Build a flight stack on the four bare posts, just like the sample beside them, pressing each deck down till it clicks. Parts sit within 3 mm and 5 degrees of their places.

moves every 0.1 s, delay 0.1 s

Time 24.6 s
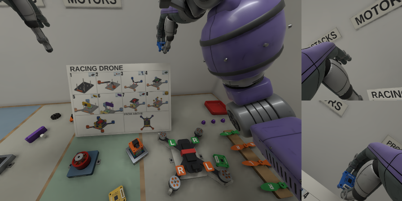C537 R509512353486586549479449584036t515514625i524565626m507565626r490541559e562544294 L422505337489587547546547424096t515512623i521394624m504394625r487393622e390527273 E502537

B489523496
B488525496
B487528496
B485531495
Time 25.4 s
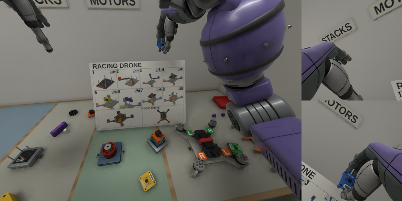C537 R509512353486586549479449584036t515514625i524565626m506565626r490541559e562544294 L422505337489587547546547424096t515512623i521394624m504394625r487393622e390527273 E502537

B482538494
B482538494
B481540494
B481540494
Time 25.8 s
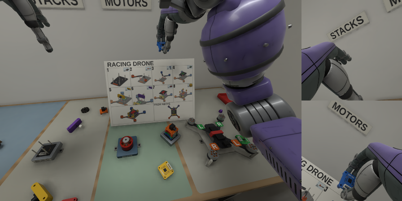C537 R509512353486586549479449584036t515514625i524565626m506565626r490541559e560544293 L422505337489587547546547424096t515512623i521394624m504394625r487393622e387527272 E502537

B482540494
B482539493
B481539493
B482538494
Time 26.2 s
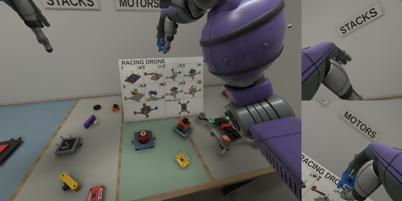C537 R509512353486586549479449584036t515514625i524565626m507565626r490541559e562544294 L422505337489587547546547424096t515512623i521394624m504394625r487393622e390527272 E502537

B482537494
B483537494
B484535495
B484533495
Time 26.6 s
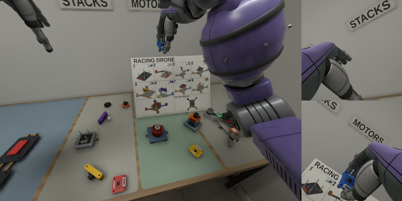C537 R509512353486586549479449584036t515514625i524565626m506565626r490541559e562544294 L422505337489587547546547424096t515512623i521394624m504394625r487393622e390527273 E502537

B485531495
Rt500508499i500497499 B486529495
B487527496
B489524496
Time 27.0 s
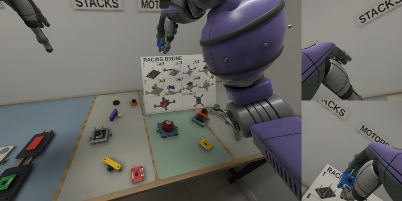C536 R509512353486586549479449584036t515514625i524565626m507565626r490541559e562544294 L422505337489587547546547424096t515512623i521394624m504394625r487393622e390527273 E502537

B490521496
B492518497
B493515498
B494512498
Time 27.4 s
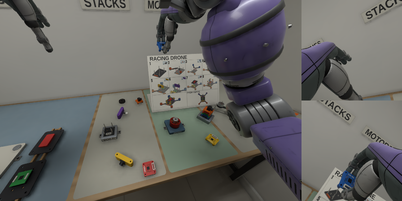C537 R509512353486586549479449584036t515514624i524565626m507565626r490541559e562544294 L422505337489587547546547424096t515512623i521394624m504394625r487393622e390527273 E502537

B495509498
B497506499
hold
hold
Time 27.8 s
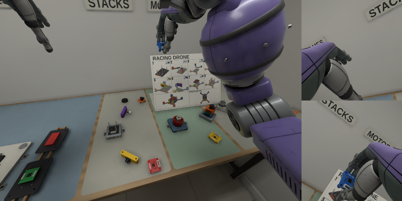C536 R509512353486586549479449584036t515514624i524565626m507565626r490541559e562544294 L422505337489587547546547424096t515512623i521394624m504394625r487393622e390527273 E502537

hold
hold
hold
E499500
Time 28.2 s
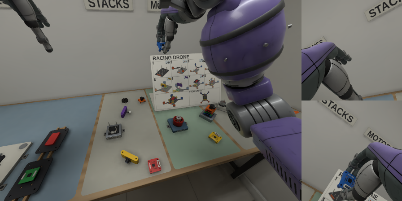C537 R509512353486586549479449584036t515514624i524565626m507565626r490541559e562544294 L422505337489587547546547424096t515512623i521394624m504394625r487393622e390527272 E502537

E484505
E458513
E433521
E424524
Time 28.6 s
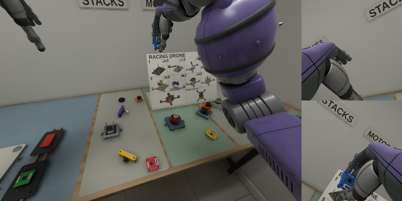C538 R502512353484586548474449582036t515514624i524565626m507565626r490541559e558544298 L416504332486587546550547427096t515512623i521394624m504394625r487393622e387526266 E499538

E437520
hold
hold
hold
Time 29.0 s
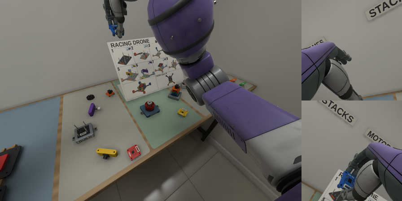C543 R468510350471586542453449572036t515514624i524565626m507565626r490541559e537542312 L391502307474587541568547443096t515512623i521394624m504394625r487393622e381525236 E483543

hold
hold
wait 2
R493510491499500499500e505498501
R484521482497500498500e501503500
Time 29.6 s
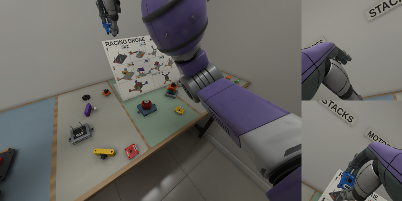C543 R465510350470586541451449571036t515514624i524565626m507565626r490541559e535542313 L389502305473587540569547445096t515512623i521394624m504394625r487393622e381524233 E482543

R478531474497500500500e498511498
R474537468497499503500e497519496
R472541465498499506500e496525494
R472541466498499508500e499522494
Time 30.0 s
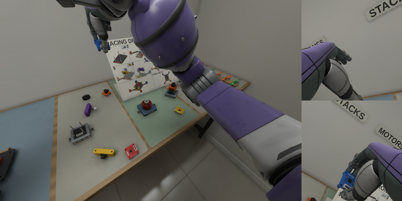C543 R455524338469587538452451573036t515514624i524565626m507565626r490541559e535548312 L389502305473587540569547445096t515512623i521394624m504394625r487393622e381524233 E482543

R471542465497498507500e498517495
R471541465496498504500e494511496
R471540465495499501500e483513493
R471540466493499498500e475515489
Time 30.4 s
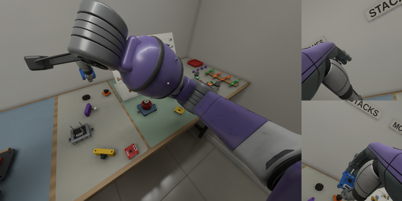C543 R444539325461586534455450574036t515514624i524565626m507565626r490541559e533553310 L389502305473588540569547445096t515512623i521394624m504394625r487393622e381524233 E482543

R472537469489500489500e467500491
R473535473486500481500e463476496
R476532478485501476500e464462498
R480533482485501476500e467460496
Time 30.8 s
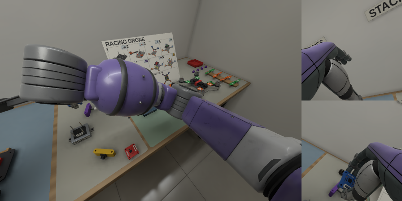C543 R433556311474594521449468580036t515514624i524565626m507565626r490541559e521553307 L389502305473587540569547445096t515512623i521394624m504394625r487393622e381524233 E482543

R485534486489501482500t501508499i499496499m500495498e477472495
R490535491493500489500e485486495
R495527495496500494500e494494498
R498514499e499496500
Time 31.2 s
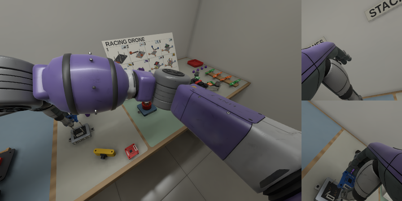C543 R427571304502600505445497584036t515514624i524565626m507565625r490541559e510541305 L389502305473587540569547445096t515512623i521394624m504394625r487393622e381524233 E482543

R500507500e503496502
R500504500e503495502
Re501496501
R500500500
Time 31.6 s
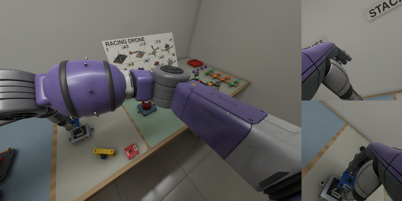C543 R426576303503600503445499584036t515514624i524565626m507565625r490541559e510538305 L389502305473587540569547445096t515512623i521394624m504394625r487393622e381524233 E482543

hold
hold
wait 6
R501501499499499501500
R502502498498498501500e505496503
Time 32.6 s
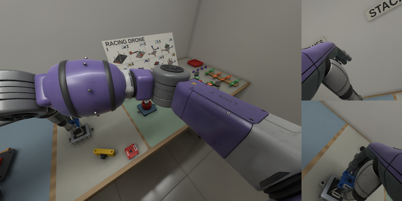C543 R426576303503600503445499584036t515514624i524565626m507565625r490541559e510538305 L389502305473587540569547445096t515512623i521394624m504394625r487393622e381524233 E482543

Re504491503
R500501499
R500502500e501493501
R500502500e501492501
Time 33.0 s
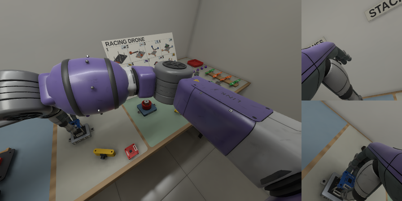C543 R427576303502600502444500583036t515514624i524565626m507565625r490541559e511536306 L389502305473587540569547445096t515512623i521394624m504394625r487393622e381524233 E482543

Re501494501
hold
hold
hold
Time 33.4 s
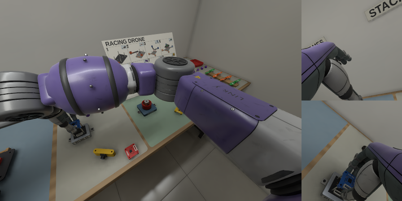C543 R427577303502600502444500583036t515514624i524565626m507565625r490541559e511534307 L389502305473587540569547445096t515512623i521394624m504394625r487393622e381524233 E482543

R500501500
R500503500
R500503500
R500503500
hold
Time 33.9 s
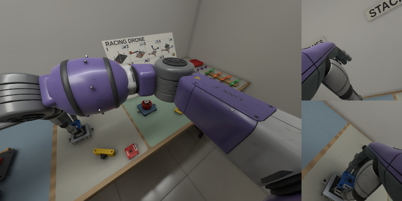C543 R427578303502600502444500583036t515514624i524565626m507565625r490541559e511534307 L389502305473587540569547445096t515512623i521394624m504394625r487393622e381524233 E482543

hold
hold
R500503500
R500507500
R500510500
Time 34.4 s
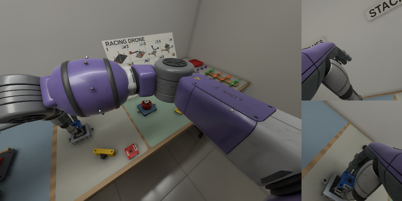C543 R427579303502600502444500583036t515514624i524565626m507565625r490541559e511535307 L389502305473587540569547445096t515512623i521394624m504394625r487393622e381524233 E482543

R500512500
R500512500
R500511500
R500507500500500501500
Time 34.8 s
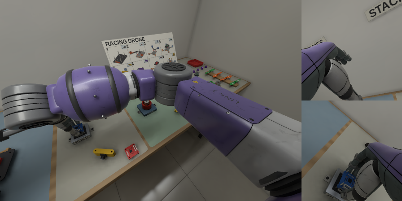C543 R427583303502600502444500583036t515514624i524565626m507565625r490541559e512538306 L389502305473587540569547445096t515512623i521394624m504394625r487393622e381524233 E482543

R500505500t500506500i500497500m499497499
Rt500502500i500499500m500499500
Rt500499500i500501500m500501500
Rt500499500i500502500
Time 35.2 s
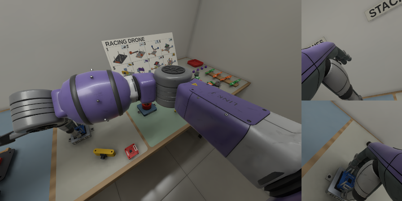C543 R427586303501600502444499583037t515513624i524565626m506565626r490541559e512539306 L389502305473587540569547445096t515512623i521394624m504394625r487393622e381524233 E482543

Rt500498500i500502500m500502500
Rt500498500i500503500m500503500
Rt500495500i500507500m500507500r500500501
Rt500497500i500512500m500512500r500499504
